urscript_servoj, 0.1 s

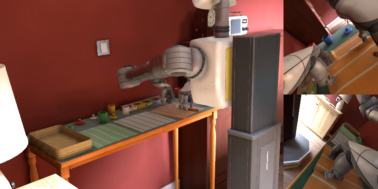R joints 22 65 -32 130 91 -69 -41, 442 -235 33, 0 1 -100, -9 100 1, 45, tips 14 20 134, 25 82 135, 7 82 135, -11 82 131. L joints 74 11 -75 77 77 -48 -7, 606 -225 34, 0 -1 -100, -9 100 -1, 46, tips 14 -20 134, 25 -82 135, 6 -82 136, -11 -82 131. Torso joints 691. Base. Camera -802 1226 596, 73 -64 -24, -67 -74 -4
servoj([0.3914, 1.1286, -0.5562, 2.2742, 1.5895, -1.2021, -0.7240]) # right
rq_move(143) # right
set_thumb([0.014, 0.020, 0.134]) # right
set_index([0.025, 0.082, 0.135]) # right
set_middle([0.007, 0.082, 0.135]) # right
set_ring([-0.011, 0.082, 0.131]) # right
servoj([1.2906, 0.1895, -1.3100, 1.3519, 1.3480, -0.8337, -0.1173]) # left
rq_move(142) # left
set_thumb([0.014, -0.020, 0.134]) # left
set_index([0.025, -0.082, 0.135]) # left
set_middle([0.006, -0.082, 0.136]) # left
set_ring([-0.011, -0.082, 0.131]) # left
set_torso([0.691])
set_base([0.000, 0.000, 0.0000])

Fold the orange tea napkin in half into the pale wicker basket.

servoj([0.4132, 1.1330, -0.5598, 2.2503, 1.6374, -1.2376, -0.7937]) # right
rq_move(131) # right
set_thumb([0.013, 0.016, 0.134]) # right
set_index([0.025, 0.085, 0.135]) # right
set_middle([0.007, 0.085, 0.135]) # right
set_ring([-0.011, 0.085, 0.131]) # right
servoj([1.2843, 0.2087, -1.3234, 1.3942, 1.2739, -0.8341, -0.0014]) # left
rq_move(131) # left
set_thumb([0.013, -0.017, 0.134]) # left
set_index([0.025, -0.085, 0.135]) # left
set_middle([0.006, -0.086, 0.136]) # left
set_ring([-0.011, -0.086, 0.131]) # left
set_base([0.000, 0.000, -0.0005])
